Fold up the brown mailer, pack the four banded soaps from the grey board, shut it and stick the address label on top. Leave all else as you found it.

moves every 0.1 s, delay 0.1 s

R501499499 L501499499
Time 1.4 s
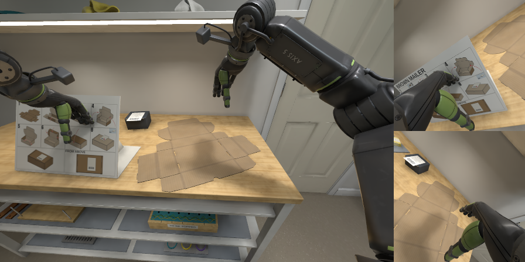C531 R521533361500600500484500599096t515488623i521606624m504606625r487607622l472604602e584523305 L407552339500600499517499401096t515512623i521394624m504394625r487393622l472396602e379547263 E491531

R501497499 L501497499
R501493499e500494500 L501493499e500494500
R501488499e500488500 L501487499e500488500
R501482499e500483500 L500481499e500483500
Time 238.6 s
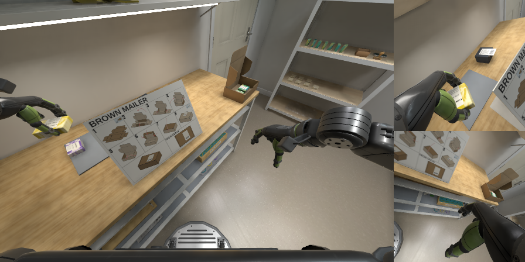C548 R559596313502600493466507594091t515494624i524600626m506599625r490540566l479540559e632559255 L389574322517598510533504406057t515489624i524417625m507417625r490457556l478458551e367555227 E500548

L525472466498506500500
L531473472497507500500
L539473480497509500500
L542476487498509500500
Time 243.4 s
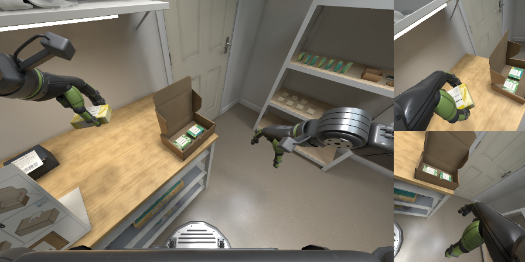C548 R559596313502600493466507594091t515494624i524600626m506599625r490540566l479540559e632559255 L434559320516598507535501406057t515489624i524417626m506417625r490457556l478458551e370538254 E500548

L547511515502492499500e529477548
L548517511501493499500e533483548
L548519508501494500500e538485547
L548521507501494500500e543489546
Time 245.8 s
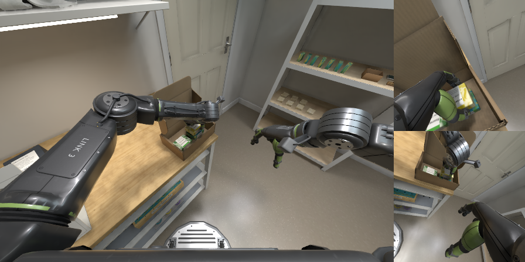C549 R559596312502600493466507594091t515494624i524600626m506599625r490540566l479540559e632559254 L498625373508598520577507436057t516489624i524417626m506417625r490457556l478458551e450553313 E500548

Lt500479497
hold
hold
hold
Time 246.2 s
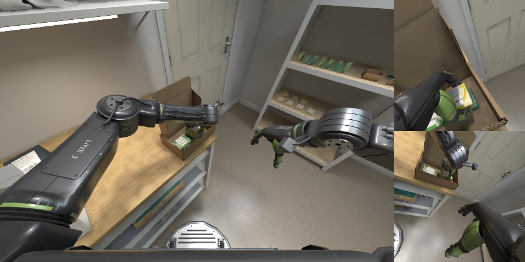C548 R559596312502600493466507594091t515494624i524600626m506599625r490540566l479540559e631559254 L498627373508598520576507436057t515489624i524417626m506417625r490457556l478458551e450556313 E500548

hold
L498498499
hold
hold
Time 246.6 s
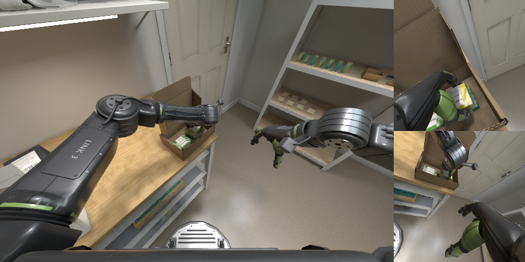C548 R559596313502600493466507594091t515494624i524600626m506599625r490540566l479540559e631559254 L498627373508598520576507436057t515489624i524417626m506417625r490457556l478458551e450556313 E500548

hold
L499499499
L499501499
L499504498
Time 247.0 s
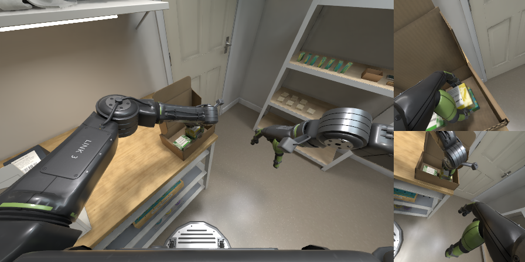C548 R559596313502600493466507594091t515494624i524600626m506599625r490540566l479540559e631559254 L498627373508598520577507436057t515489624i524417626m506417625r490457556l478458551e450556313 E500548

L499504498
L499498499
L499498499
hold
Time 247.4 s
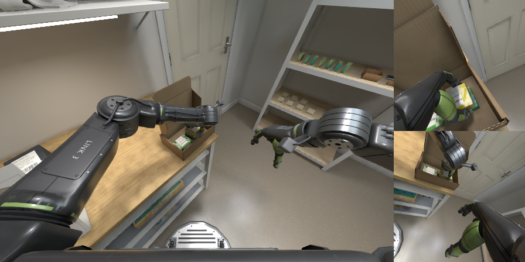C548 R559596313502600493466507594091t515494624i524600626m506599625r490540566l479540559e631559255 L498628373508598520576507436057t515489624i524417626m506417625r490457556l478458551e450556313 E500548

hold
hold
hold
Lt500481498i500509499m500510498
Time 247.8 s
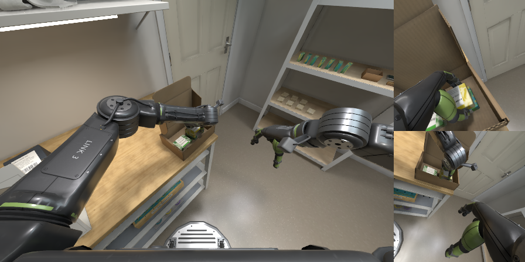C548 R559596313502600493466507594091t515494624i524600626m506599625r490540566l479540559e631559254 L498628373508598520576507436057t515489624i524417626m506417625r490457556l478458551e450556313 E500548

Lt500492500i500504500m500505500
Lt500501500i500499500m500499500
Lt500502500i500497500m500497500
Lt500504500i500495500m500495500
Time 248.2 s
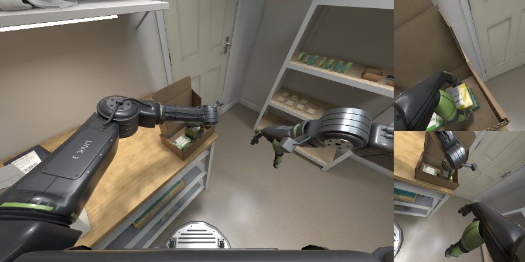C548 R559596313502600493466507594091t515494624i524600626m506599625r490540566l479540559e631559254 L498628373508598520576507436060t515491625i524416626m506416626r490457556l478458551e450556313 E500548

Lt500510500i500489500m500490500r500501502l500501501
Li500492500r500502506l501502505
Lt500506500r500501504l500502504
Lt500501500r500503504l501502504
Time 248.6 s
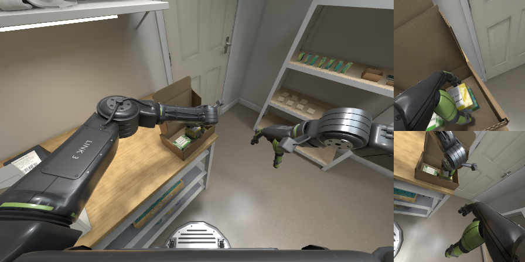C548 R559596313502600493466507594091t515494624i524600626m506599625r490540566l479540559e631559254 L498628373508598520576507436079t515500625i524406626m506407626r490459560l478460554e450556313 E500548

Lr500502504l501502503
L500498499l501501503
L500496499
L499494499r500500502l500500501
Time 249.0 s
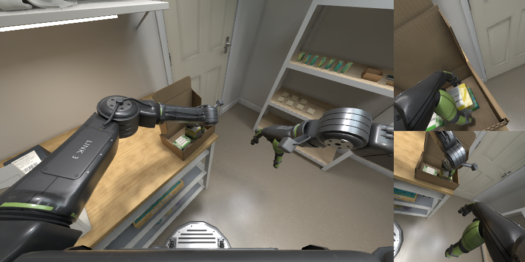C548 R559596313502600493466507594091t515494624i524600626m506599625r490540566l479540559e631559254 L498627373508598520576507436080t514500625i524406626m506406626r490461564l479462558e450556313 E500548

L498485499r500499502l500500501
L499474499
L499476499l500499501
hold
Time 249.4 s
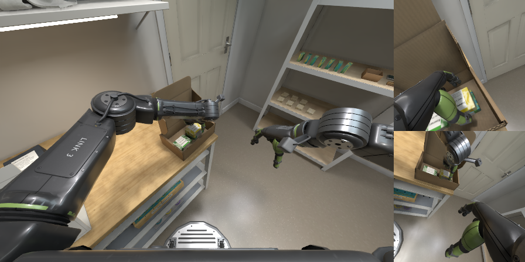C548 R559596313502600493466507594091t515494624i524600626m506599625r490540566l479540559e631559254 L498620373508598520576507436080t514500625i524406626m506406626r490460566l478462559e449553313 E500548

hold
L499499499
Lt501503500i500496500m500497500
L505487494t501506500i500494500m500494500
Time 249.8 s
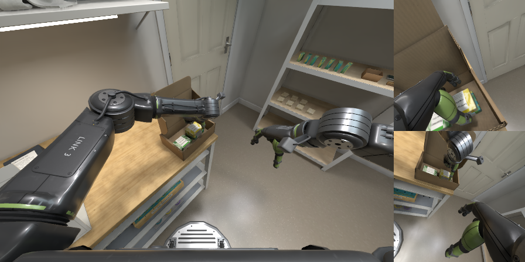C548 R559596313502600493466507594091t515494624i524600626m506599625r490540566l479540559e631559254 L498619373508598520576507436080t515500625i524406626m506406626r490460566l478461559e448552313 E500548

L512471487e505483499
L514463478501502500500t500503500e504475499
L511464470500503500500e499477499
L503468464499505500500e488479498
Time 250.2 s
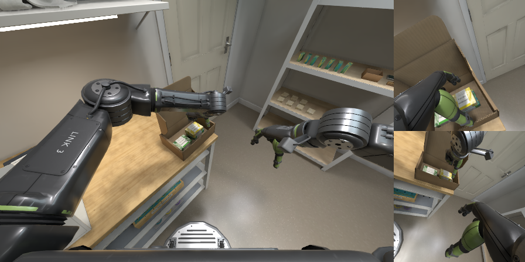C549 R559596312502600493466507594091t515494624i524600626m506599625r490540566l479540559e631559254 L503608366509597521575507435092t515506625i524400626m506400626r490460566l478461559e449545313 E500548

L494469461499507500500
L488471459499508500500
L486470458499508500500
L483472459498508500500e474480493
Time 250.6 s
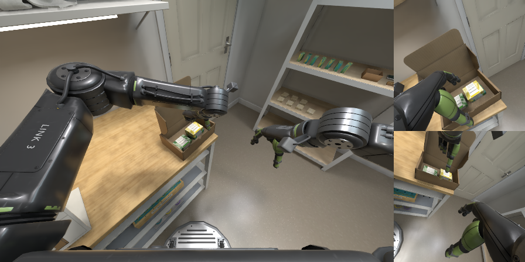C548 R559596313502600493466507594091t515494624i524600626m506599625r490540566l479540559e631559255 L501595350511598519568507427092t515506625i524400626m506400626r490460566l478461559e441536311 E500548

L480472463498508500500e472480491
L474473470499508500500e466481488
L466475478499507500500
L458475485499506500500
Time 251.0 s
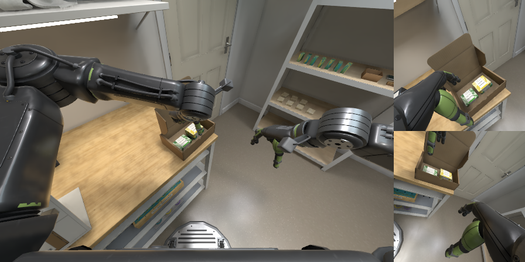C548 R559596313502600493466507594091t515494624i524600626m506599625r490540566l479540559e631559255 L492583335513598516559506420092t515506625i524400626m506400626r490460566l478461559e428528308 E500548

L453476489499506500500
L452477491499506500500
L452477491499506500500
L452477491499506500500e449501461
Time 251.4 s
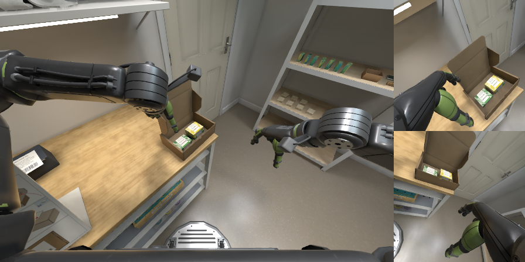C548 R559596313502600493466507594091t515494624i524600626m506599625r490540566l479540559e632559255 L473574331515598514552504415092t515506625i524400626m506400626r490460566l478461559e406525297 E500548

L452476492499505500500e453503458
L452477492499505500500e457508456
L452478491499506500500
L453481488499506500500
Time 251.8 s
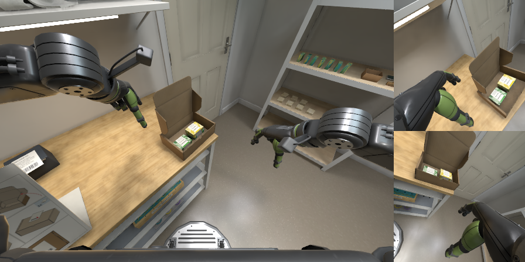C548 R559596313502600493466507594091t515494624i524600626m506599625r490540566l479540559e632559255 L453564327516598511545502411092t515506625i524400626m506400626r490460566l478461559e386527280 E500548

L453484484500507500500
L454490480500508501500
L454494476499508501500
L454497474499508501500
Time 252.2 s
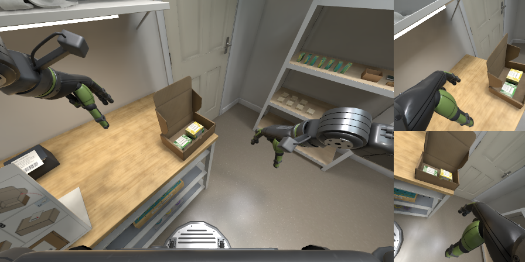C548 R559596313502600493466507594091t515494624i524600626m506599625r490540566l479540559e632559255 L433559320517598508535502406092t515506625i524400626m506400626r490460566l478461559e372536259 E500548

L455498473499509501500
L455498472499509501500
L455498473499509501500
L469498481499506501500
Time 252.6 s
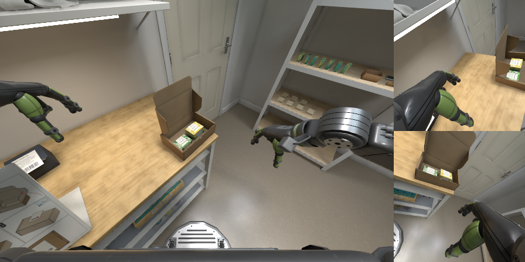C548 R559596313502600493466507594091t515494624i524600626m506599625r490540566l479540559e632559255 L414558308518598505522501402092t515506625i524400626m506400626r490460566l478461559e367549236 E500548

L487499491
L499499499500501501500
hold
hold
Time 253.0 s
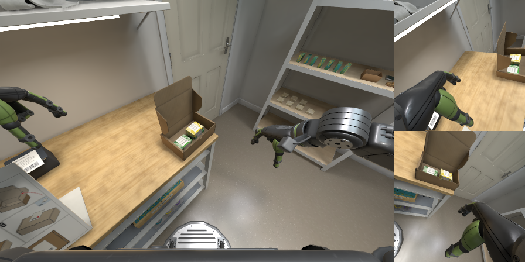C548 R559596313502600493466507594091t515494624i524600626m506599625r490540566l479540559e632559255 L408558305518598504518500402092t515506625i524400626m506400626r490460566l478461559e367554228 E500548

B498501500
B494505499
B489509498
B484513498
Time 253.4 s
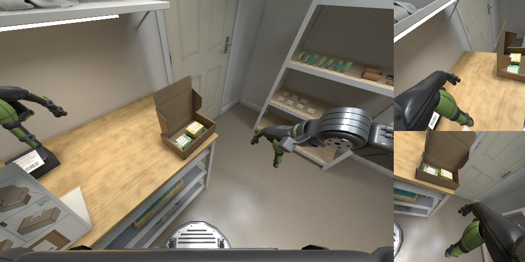C549 R559596313502600493466507594091t515494624i524600626m506599625r490540566l479540559e632559255 L408558305517598503518500402092t515506625i524400626m506400626r490460566l478461559e367553228 E500548

B479517498
B474522497
B469525495
B464528495
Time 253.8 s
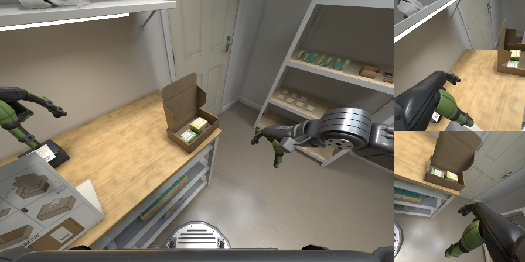C548 R559596313502600493466507594091t515494624i524600626m506599625r490540566l479540559e633559256 L408558305517598503518500402092t515506625i524400626m506400626r490460566l478461559e368553229 E500548

B461532495
B457535495
B454538494
B451540493
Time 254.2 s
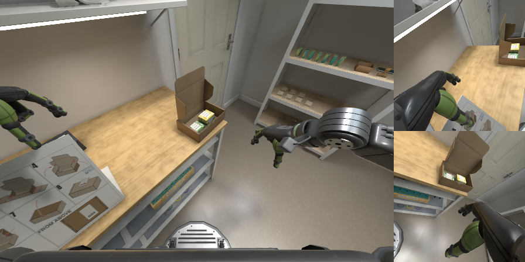C548 R559596313502600493466507594091t515494624i524600626m506599625r490540566l479540559e634559257 L408558305517598503518500402092t515506625i524400626m506400626r490460566l478461559e369553230 E500548

B449542493
B446543493
B445545493
B444546492
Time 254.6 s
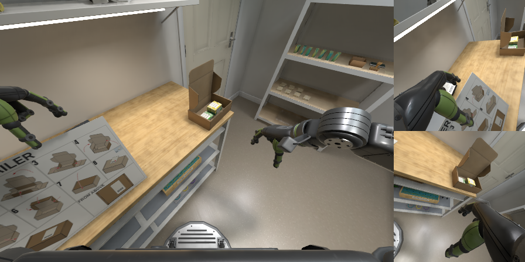C548 R559596313502600493466507594091t515494624i524600626m506599625r490540566l479540559e634559258 L408558305518598503518500402092t515506625i524400626m506400626r490460566l478461559e369553231 E500548

B443547492
B443547492
B443546493
B444545493
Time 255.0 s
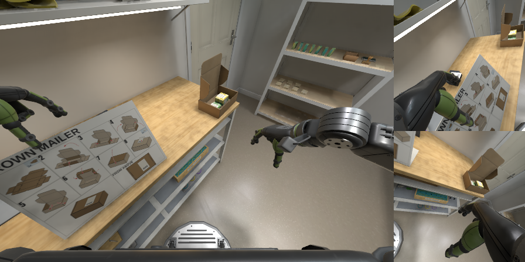C548 R559596313502600493466507594091t515494624i524600626m506599625r490540566l479540559e635559259 L408558305518598504518500402092t515506625i524400626m506400626r490460566l478461559e370553231 E500548

B445544493
B447543492
B450541493
B453539494
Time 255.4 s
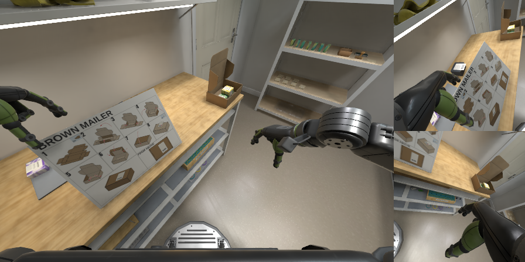C548 R559596313502600493466507594091t515494624i524600626m506599625r490540566l479540559e634559259 L408558305518598504518500402092t515506625i524400626m506400626r490460566l478461559e369553231 E500548

B455537494
B458534494
B463531495
B467527496
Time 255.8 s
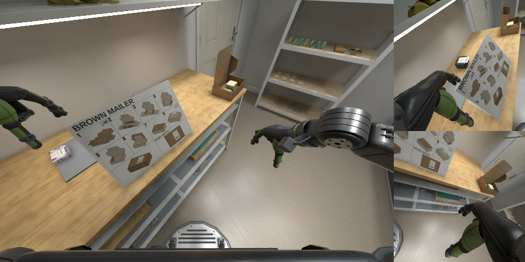C548 R559595313502600493466507594091t515494624i524600626m506599625r490540566l479540559e634559258 L408558305518598504518500402092t515506625i524400626m506400626r490460566l478461559e369553231 E500548

B471523496
B476519497
B481516497
B486512498
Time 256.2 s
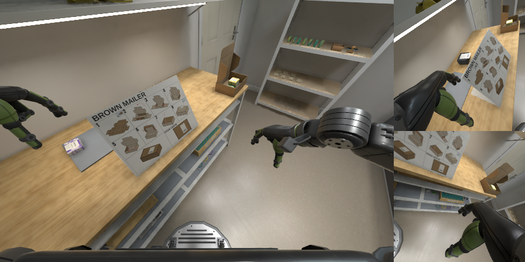C548 R559595313502600493466507594091t515494624i524600626m506599625r490540566l479540559e634559257 L409558305518598504518501402092t515506625i524400626m506400626r490460566l478461559e368553230 E500548

L501500502 B491507499
B496503500
hold
hold
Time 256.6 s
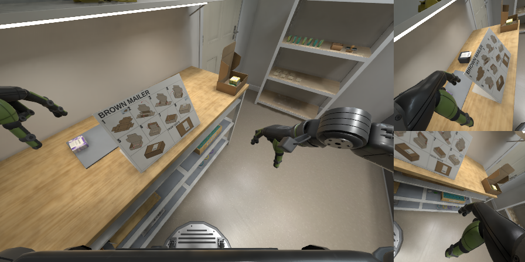C548 R559595313502600493466507594091t515494624i524600626m506599625r490540566l479540559e633559256 L409558305518598504518501402092t515506625i524400626m506400626r490460566l478461559e368553229 E500548

hold
hold
hold
L485513506500507503500
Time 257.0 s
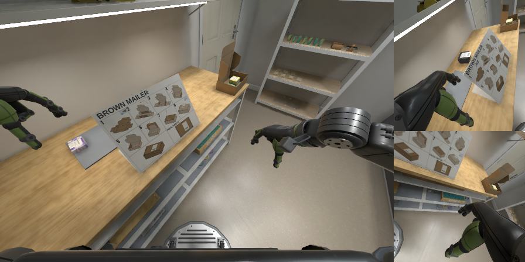C548 R559596313502600493466507594091t515494624i524600626m506599625r490540566l479540559e632559255 L408558305518598503518500402092t515506625i524400626m506400626r490460566l478461559e367553228 E500548

L472527514500513506500
L466534517500516508500
L466533518500516508500
L466532519501516508500
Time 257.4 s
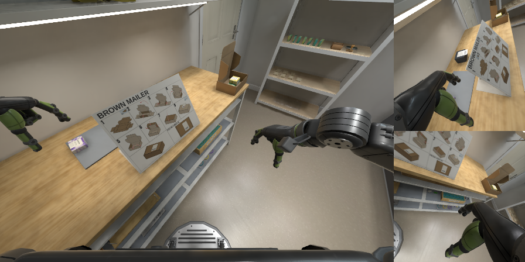C548 R559596313502600493466507594091t515494624i524600626m506599625r490540566l479540559e632559255 L397569311510600500499500400092t515506625i524400626m506400626r490460566l478461559e368556224 E500548

L467532520501516508500
L468532521502516508500
L469531523503516508500
L470530524503517508500
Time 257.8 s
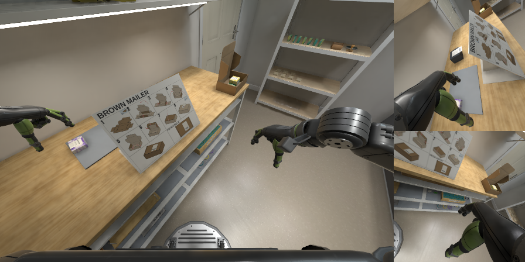C548 R559596313502600493466507594091t515494624i524600626m506599625r490540566l479540559e632559255 L382584320499600501475501403092t515506625i524400626m506400626r490460566l478461559e368555224 E500548

L470528524503517508500
L470526524504516508500
L470525524504516508500
L470522525505517508500
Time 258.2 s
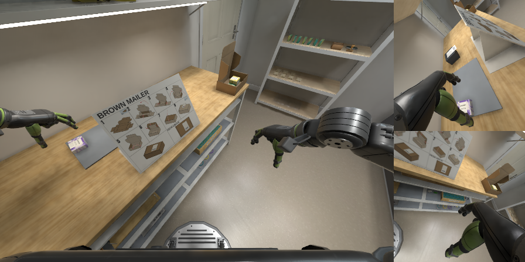C548 R559596313502600493466507594091t515494624i524600626m506599625r490540566l479540559e632559255 L368596330489599507452501412092t515506625i524400626m506400626r490460566l478461559e367552232 E500548

L470520525505517507500
L470520525505516507500
L472519523505515507500e507496538
L482511514504510505500e506498525
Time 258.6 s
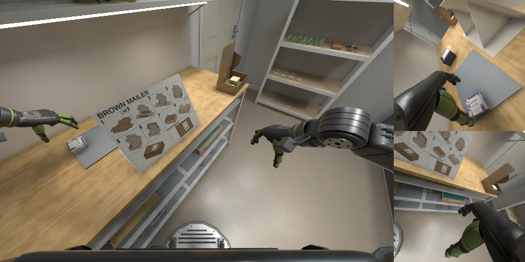C548 R559596313502600493466507594091t515494624i524600626m506599625r490540566l479540559e632559255 L355606342483597517432501426092t515506625i524400626m506400626r490460566l478461559e368550246 E500548

Le502499509
L500498498
hold
hold
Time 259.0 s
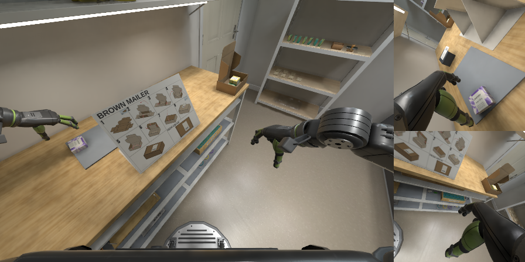C548 R559596313502600493466507594091t515494624i524600626m506599625r490540566l479540559e632559255 L351607344481596520428500431092t515506625i524400626m506400626r490460566l478461559e369550252 E500548

hold
hold
L502499499
hold
